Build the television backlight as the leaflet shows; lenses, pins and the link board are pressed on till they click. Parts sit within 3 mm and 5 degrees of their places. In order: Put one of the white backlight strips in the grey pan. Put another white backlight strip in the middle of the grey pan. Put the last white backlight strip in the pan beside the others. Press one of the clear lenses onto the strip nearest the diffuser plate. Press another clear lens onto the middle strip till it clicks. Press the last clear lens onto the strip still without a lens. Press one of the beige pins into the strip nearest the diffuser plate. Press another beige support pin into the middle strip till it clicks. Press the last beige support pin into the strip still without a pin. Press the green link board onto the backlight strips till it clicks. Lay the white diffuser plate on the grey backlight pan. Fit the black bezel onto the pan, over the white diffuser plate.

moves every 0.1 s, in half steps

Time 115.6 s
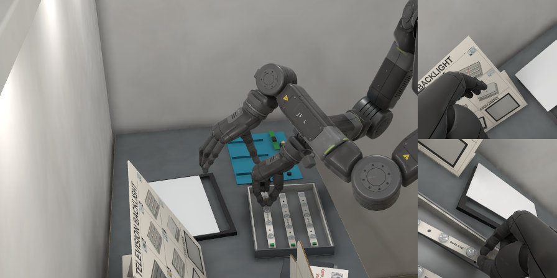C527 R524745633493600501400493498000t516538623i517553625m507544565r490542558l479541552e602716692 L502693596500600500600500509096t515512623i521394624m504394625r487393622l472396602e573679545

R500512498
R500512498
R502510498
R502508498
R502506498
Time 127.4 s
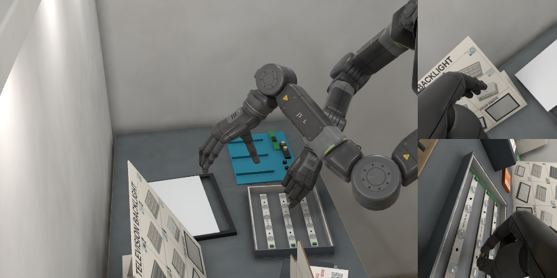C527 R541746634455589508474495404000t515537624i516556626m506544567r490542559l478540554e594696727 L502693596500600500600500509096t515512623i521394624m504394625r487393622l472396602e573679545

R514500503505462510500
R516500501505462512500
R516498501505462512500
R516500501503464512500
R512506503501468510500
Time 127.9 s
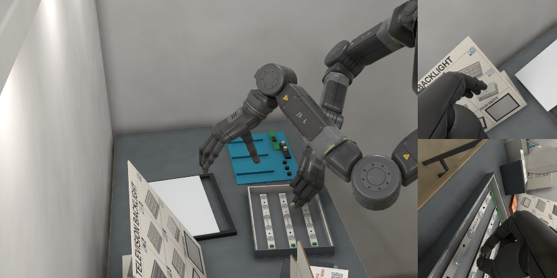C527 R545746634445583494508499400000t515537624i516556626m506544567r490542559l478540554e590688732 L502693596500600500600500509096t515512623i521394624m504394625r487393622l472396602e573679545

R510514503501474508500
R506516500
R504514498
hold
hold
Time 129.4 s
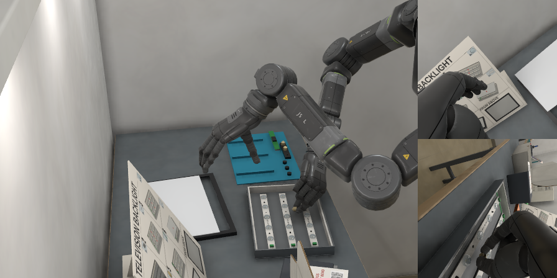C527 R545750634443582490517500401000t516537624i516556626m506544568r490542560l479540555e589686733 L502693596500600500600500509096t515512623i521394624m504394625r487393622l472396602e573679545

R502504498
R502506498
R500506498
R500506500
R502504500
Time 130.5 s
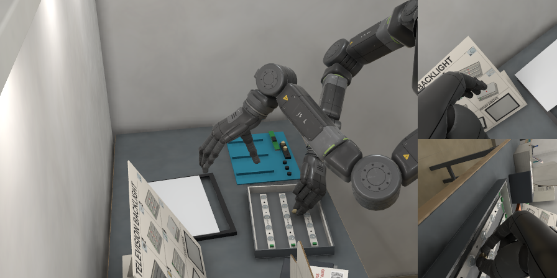C527 R545751634443582490517499401000t516536624i516557626m506544568r490542560l479540555e589687733 L502693596500600500600500509096t515512623i521394624m504394625r487393622l472396602e573679545

Rt500498500i499503500
R502500498t500497500i499504500
Rt500493500i499508500m500500502r500500502l500500502
Rt500491500i499509500m500499504l500499503
Rt500492500i499508500r500500502
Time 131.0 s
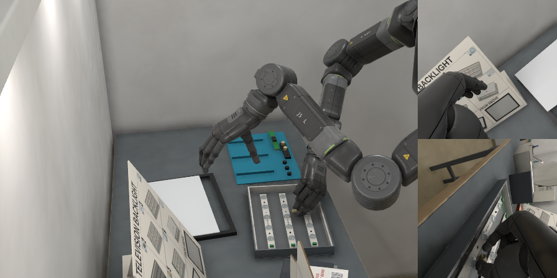C527 R546752634443582490517500401008t515530624i515563625m506544570r490542562l478540557e589687733 L502693596500600500600500509096t515512623i521394624m504394625r487393622l472396602e573679545

Rt500494500i499506500m500499503r500500502l500499502
Rt501498501i500502501m500500503r500499504l501500502
Rt501504500i501497500m500500502r500499502
Rt501509499i501493499m500500498r500500498l501501498
Rt501510498i501492498m500500497
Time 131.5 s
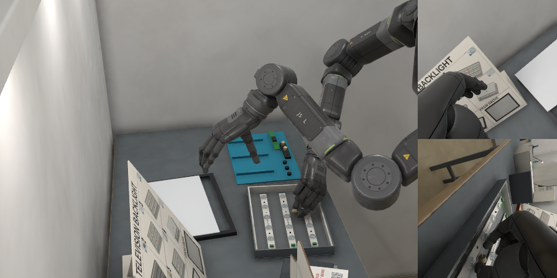C527 R546752634443582490517500401012t515528624i515566625m506543574r490541565l479539559e589687733 L502693596500600500600500509096t515512623i521394624m504394625r487393622l472396602e573679545

Rt501508498i501493498m500500497r500500497
Ri501495499m500500497r500500497l500500498
Rt500503499m500500497l500500498
Rt499492502i498505502m500499503r500499503l500499503
Ri498507502m500500505l500498503
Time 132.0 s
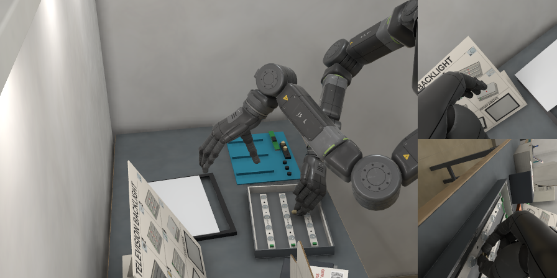C527 R545752634443582490517500401000t515536622i516559624m507543569r490540562l479540556e589687733 L502693596500600500600500509096t515512623i521394624m504394625r487393622l472396602e573679545

Ri498508502r500499503
Ri499506501r500500502l500500502
R502496498t500500501i499503501
R502490498
R500484498
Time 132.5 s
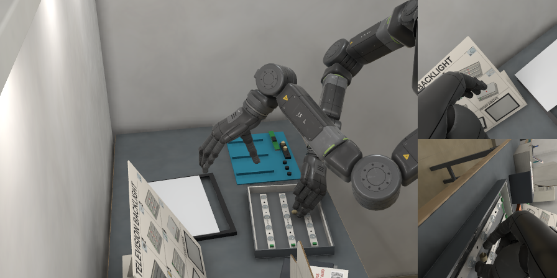C527 R546751634443582490517500401010t515530625i515567626m507543574r490540566l478539560e589687733 L502693596500600500600500509096t515512623i521394624m504394625r487393622l472396602e573679545

R498480498503502492500i500497499
R498478498503504480500e462468495
R494482498504508470500
R492490497505510464500i500499500
R492494495505510460500
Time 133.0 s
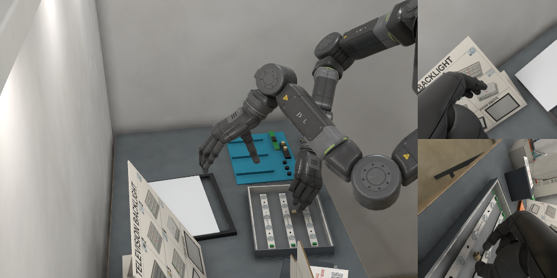C527 R545748634457590494512500401008t515530625i515564626m507543574r490540566l478539560e581681731 L502693596500600500600500509096t515512623i521394624m504394625r487393622l472396602e573679545

R494494496505510460500
R494494498505510460500
R494494498503512460500
R492494497503512460500
R492496497501510460500
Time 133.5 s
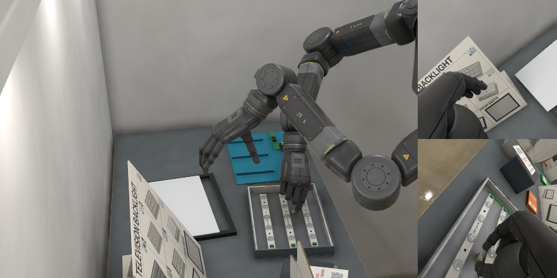C527 R544747634489599500503500400008t515530625i515564626m507543574r490540566l478539560e573675726 L502693596500600500600500509096t515512623i521394624m504394625r487393622l472396602e573679545

R492496497501510460500
R492496497499510460500
R492496497499512460500
R494496498497512460500
R494496500497512460500
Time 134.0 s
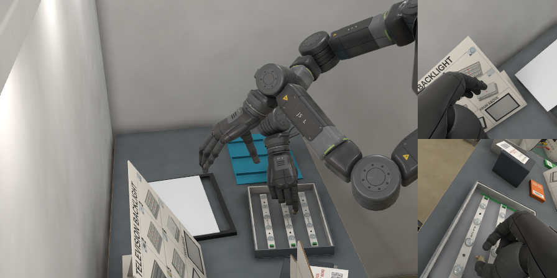C527 R543747633523597499494500400008t515530625i515564626m507543574r490540566l478539560e570677720 L502693596500600500600500509096t515512623i521394624m504394625r487393622l472396602e573679545

R494498500497510460500
R492500499497510460500e488512467
R492500497497510462500
R492498499495512464500
R496498500495510466500
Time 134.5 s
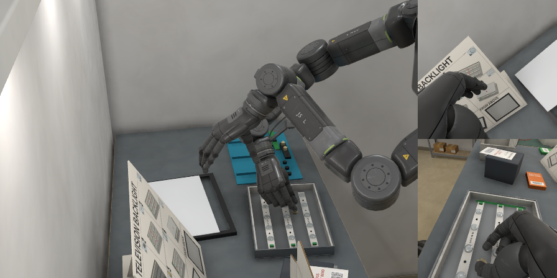C527 R542746633553585492485500401008t515530625i515564626m507543574r490540566l478539560e567680713 L502693596500600500600500509096t515512623i521394624m504394625r487393622l472396602e573679545

R498500500494508467500
R496500500496506474500
hold
hold
R502498500500502500500
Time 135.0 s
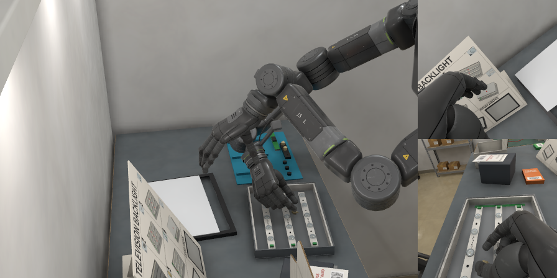C527 R542746633567573487481500402008t515530625i515564626m507543574r490540566l478539560e567683708 L502693596500600500600500509096t515512623i521394624m504394625r487393622l472396602e573679545

hold
hold
R502504500504498502500
R502510500508498503500
R502516500508498503500
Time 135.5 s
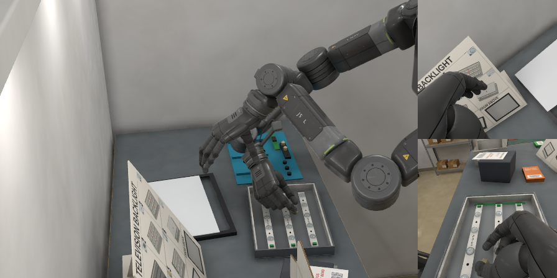C527 R542747633566574488481502402008t515530625i515564626m507543574r490540566l478539560e567683708 L502693596500600500600500509096t515512623i521394624m504394625r487393622l472396602e573679545

R502518500506498502500
R504518500
R504514500
R502510500
R502508500
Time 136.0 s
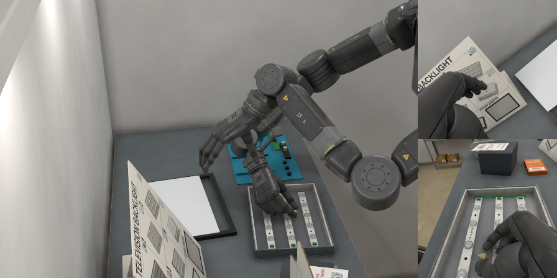C527 R542751633566575491482504402008t515530625i515563626m507543574r490540566l478539560e567684706 L502693596500600500600500509096t515512623i521394624m504394625r487393622l472396602e573679545

R502506500
Rt500500499
hold
Rt500501499
Ri499502500
Rt500504500i500496500
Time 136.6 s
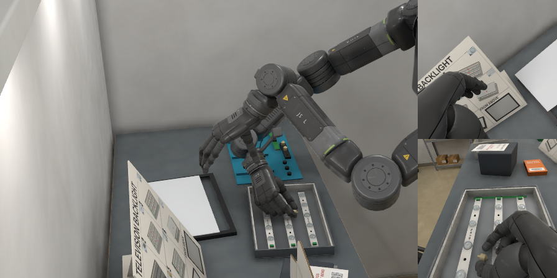C527 R542752633566575490482503402007t515531624i516562625m507543574r490540566l478539560e567685705 L502693596500600500600500509096t515512623i521394624m504394625r487393622l472396602e573679545

hold
Ri500496500
Rt500503500i500494500
Rt500503501
Rt500503500i501493499
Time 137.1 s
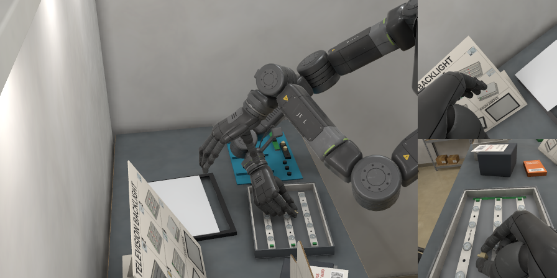C527 R541751633566575490481503402001t515535625i516559627m507543574r490540566l478539560e567685705 L502693596500600500600500509096t515512623i521394624m504394625r487393622l472396602e573679545

Rt500501500i501495499
R506506504504500500500t500504498i501491497m500500499r500500499l500500499
Rt500507497i501489496m500500497r500500497l501500497
hold
Ri501489497m500500497r500500497l501501497
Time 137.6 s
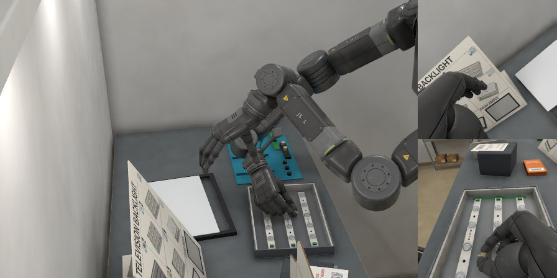C527 R541752632565575490481504402000t515537624i516558626m507543571r490540563l479539557e567685705 L502693596500600500600500509096t515512623i521394624m504394625r487393622l472396602e573679545

Rt501506499m500500497r500500497l501501497
Rm500500497r500500497
Rm500500497r500500497l500500498
R504506506
Rm500500497r500501498l500501498
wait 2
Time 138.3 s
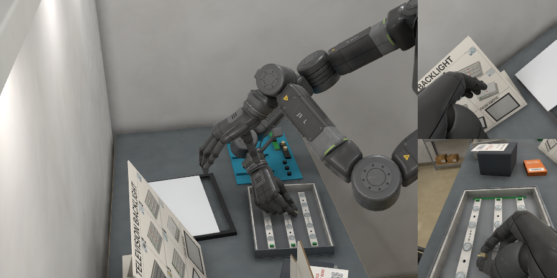C527 R541751632566575491481504402000t515536624i516558627m507544565r490541558l479540553e567685705 L502693596500600500600500509096t515512623i521394624m504394625r487393622l472396602e573679545

R504502504m500501499r499501499
R502496502
R502490500
R502482498
R502478498t500505499i501493498m500500501r500501500
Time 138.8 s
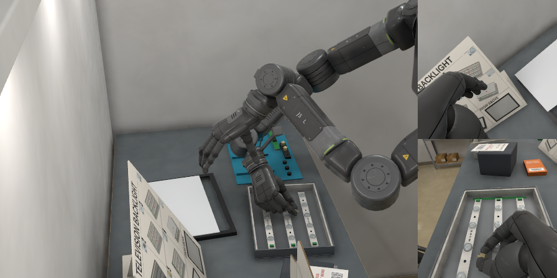C527 R541750632566575491481505402000t515536625i516556626m507544564r490541558l479541552e567684706 L502693596500600500600500509096t515512623i521394624m504394625r487393622l472396602e573679545

R502478500t500504499i501494498m500500502r500501501l500500501e495486510
R502480500t501505498m500500503r500500502l500500502e495486508
R502482500t501506498
R502486498
hold
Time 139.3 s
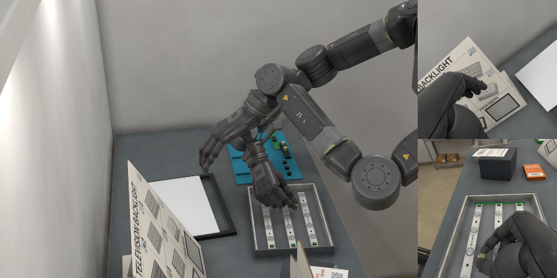C527 R541746633566575491481505402000t515535624i516556626m507544567r490541560l478541554e566681708 L502692596500600500600500509096t515512623i521394624m504394625r487393622l472396602e573679545

hold
hold
R503472512500504506500
R504450526503510514500
R506446551506518529500
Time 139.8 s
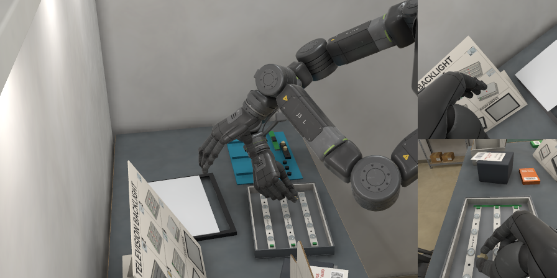C527 R541740635560579490477505403000t515535624i516556626m507545567r490541560l478541554e567679714 L502693596500600500600500509096t515512623i521394624m504394625r487393622l472396602e573679545

R513462569511524539500
R514476583513530545500e559440619
R514484585517532547500
R516492583519532545500
R516494579523530546500
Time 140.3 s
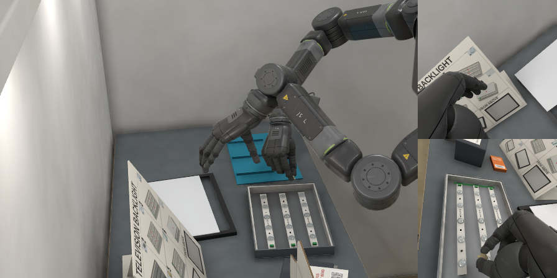C527 R543737656524597491452504412000t515535624i516556626m507545567r490541560l478541554e581665740 L502692596500600500600500509096t515512623i521394624m504394625r487393622l472396602e573679545

R516496577525530544500t501507498i501494498
R515498575525530542500t501509498i501493498
R512500577529530540500t501509497i501492497m500500499r500501499l501500499
R510500579533532541500m500500498r500501498
R508498579535532539500l500500498
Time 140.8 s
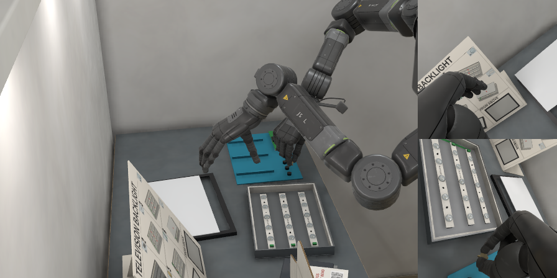C527 R545737676491599513430503428000t515536624i516556626m507545566r490542558l479541553e597660752 L502692596500600500600500509096t515512623i521394624m504394625r487393622l472396602e573679545

R508500579537534539500t501508498m500500498
R506500577540534535500
R506502577542534533500
R504508577544532531500
R504514577544532527500
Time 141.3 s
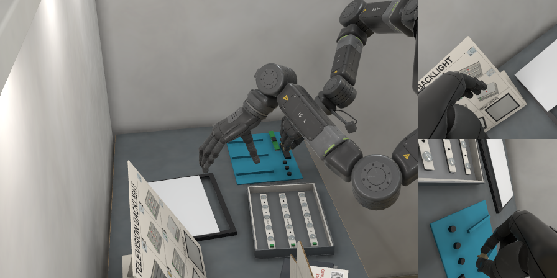C527 R545737694474586544414501448000t515536624i516556626m507545565r490542558l478541552e604664754 L502692596500600500600500509096t515512623i521394624m504394625r487393622l472396602e573679545

R505524573542530523500
R504534560539528519500
R503546540527518512500e484542475
R503550520516510505500
R502536506506504502500t501507498i501493498
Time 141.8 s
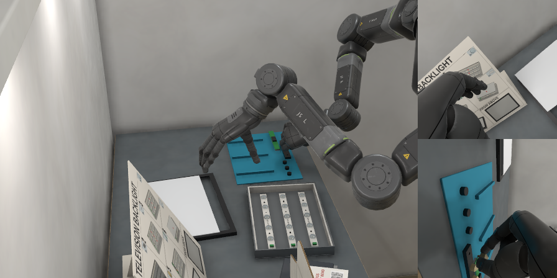C527 R546747708474567570406500466000t515536624i516556626m507545565r490542558l478541552e601673749 L502692596500600500600500509096t515512623i521394624m504394625r487393622l472396602e573679545

Rt501505499i501495499m500500501l501500501
Rm500499502r500499501
Rt501506498r500499502l501500502
Rm500500502
R500498498
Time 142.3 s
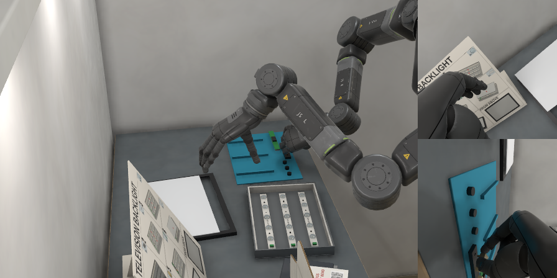C527 R546748708475567570406500466000t515536624i516557626m507544567r490541560l479541554e601675748 L502693596500600500600500509096t515512623i521394624m504394625r487393622l472396602e573679545

R498500500
R496502500
R498502498
R500502498
R502500498
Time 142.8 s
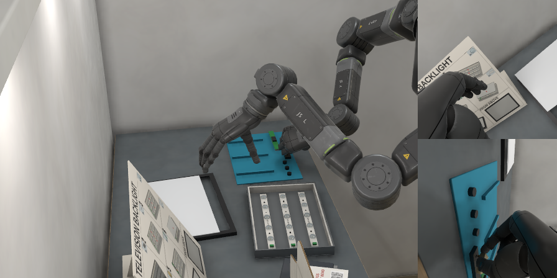C527 R545749708475567570406500466000t515536624i516557626m507544568r490541560l479541554e601675748 L502693596500600500600500509096t515512623i521394624m504394625r487393622l472396602e573679545

hold
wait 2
R504498498
hold
R502500498
R502502498
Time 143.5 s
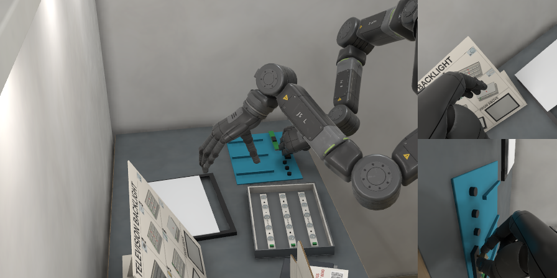C527 R545749708475567570406500466000t515536624i516557626m507544568r490541560l479541554e601676748 L502693596500600500600500509096t515512623i521394624m504394625r487393622l472396602e573679545

R502504498
hold
hold
hold
Rt500503499i500497499
R502500498t500499500i500499500
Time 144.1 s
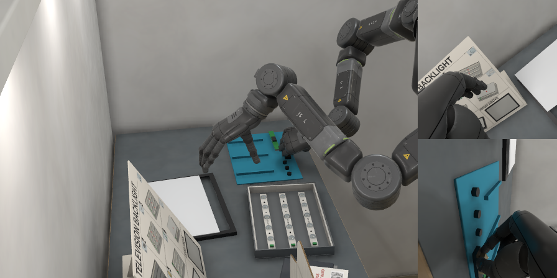C527 R546750708475567570406500466000t515535624i516557626m507544568r490541560l479541554e601676747 L502693596500600500600500509096t515512623i521394624m504394625r487393622l472396602e573679545

Ri500501500
Rt500499500i500502500
Rt500498500i500503500
Rt500497500i500503500
Rt500494500i499509499m500500502r500500502l500500502
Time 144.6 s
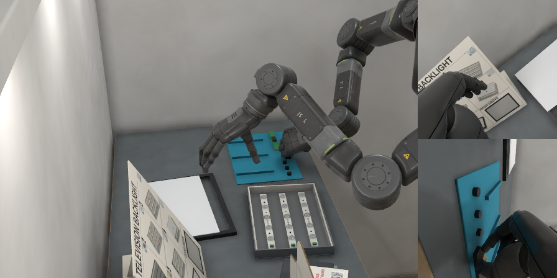C527 R546750708475567570406500466005t515532624i516560626m507544568r490541560l479541554e601676747 L502693596500600500600500509096t515512623i521394624m504394625r487393622l472396602e573679545

Rt500496500m500499504r500500503
Rt500499500i499504499r500500503
R500496500i500499500m499499503l500500502
Rm499500502r500500502
Rm500500502r500500502
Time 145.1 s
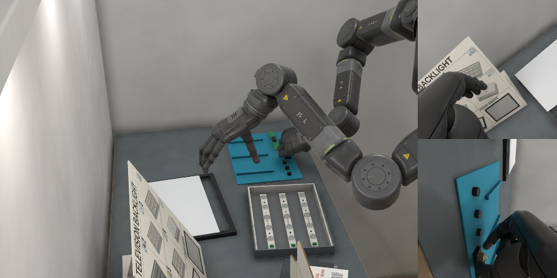C527 R545750708475567570406500466009t515530624i515565626m506543573r490541564l478541558e601676747 L502693596500600500600500509096t515512623i521394624m504394625r487393622l472396602e573679545

Rl500499501
R502498498r500499501
Rr500499501
R502494498i500499500r500499501l501500501
R502488498
R502482498i500499500l500500501
R502476498
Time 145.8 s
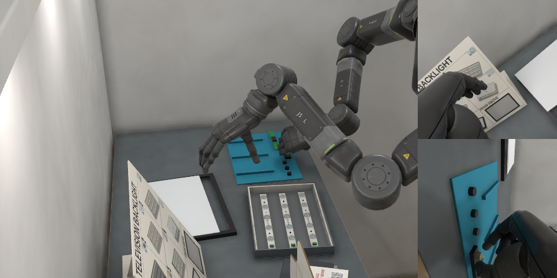C527 R546748708475567570406500466009t515530624i515564626m507543574r490540566l479540559e601675748 L502693596500600500600500509096t515512623i521394624m504394625r487393622l472396602e573679545

R500476500494502500500
R500480502484504495500
R500486504471508492500
R500488506461512489500
R497488508453514488500
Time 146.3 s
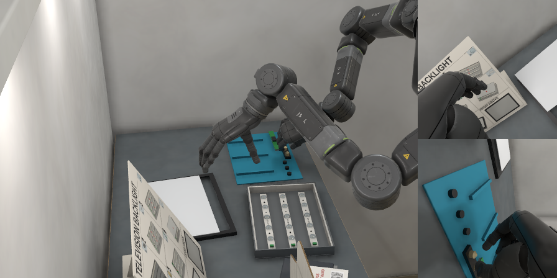C527 R545745709483581556404499472009t515530624i515564626m507543574r490540566l478540559e604669752 L502693596500600500600500509096t515512623i521394624m504394625r487393622l472396602e573679545

R497488508449514488500
R499488510447514490500
R501488510446514492500
R501490510450514494500
R501492508456512495500
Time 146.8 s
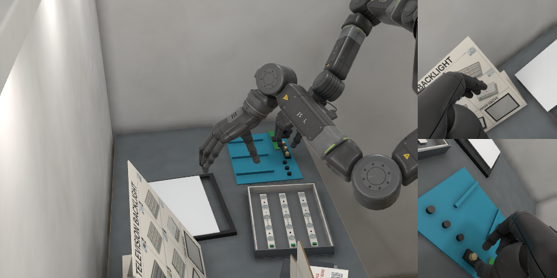C527 R545744710494598519401496485009t515530624i515564626m507543574r490540566l478540559e612655758 L502692596500600500600500509096t515512623i521394624m504394625r487393622l472396602e573679545

R500494506462510495500
R500494504470508498500
R500494502480504499500
R502496500490502499500
hold
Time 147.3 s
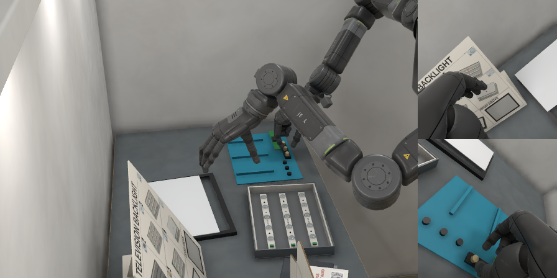C527 R545744710496600500401496490009t515530624i515564626m507543574r490540566l478540559e615650760 L502692596500600500600500509096t515512623i521394624m504394625r487393622l472396602e573679545

hold
R500504498
R500512498
R500518498500500502500
R500518500
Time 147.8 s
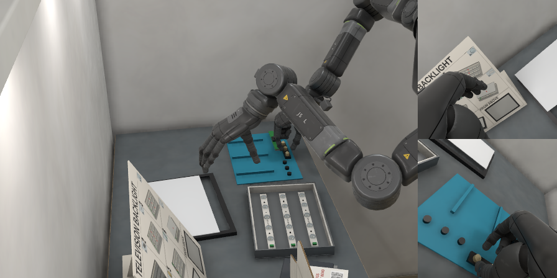C527 R545746710496600500401496490009t515530624i515564626m507543574r490540566l478540559e614652760 L502693596500600500600500509096t515512623i521394624m504394625r487393622l472396602e573679545

R500516500
R500514498
R502510496
R502506498
hold
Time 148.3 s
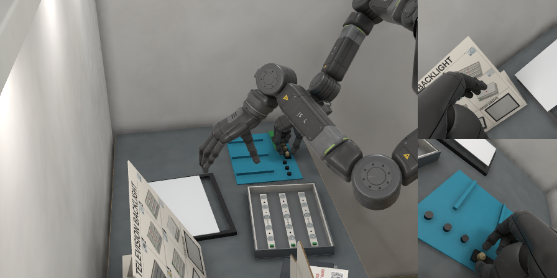C527 R545749710495600500401495490009t515530624i515564626m507543574r490540566l478540559e614654759 L502693596500600500600500509096t515512623i521394624m504394625r487393622l472396602e573679545

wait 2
Rt500505500i500494500
hold
Rt500505500i501494500
Rt500504500i501494500
Rt500502499i500496499
